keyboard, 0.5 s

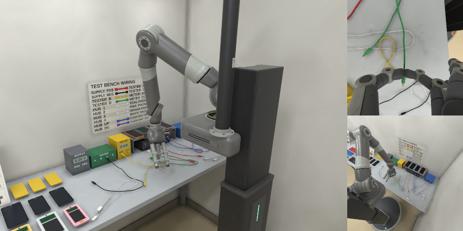R -91 631 1238, 1 100 -5, 35 -5 -94, 0, tips 0 -14 157, 30 112 167, 0 7 160, -30 116 164. Base. Camera 721, 0 30 96, 100 -1 0

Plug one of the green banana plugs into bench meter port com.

> d28 r129 w10 i1 e14 j1 index 0 2 -2 ring 0 -4 3
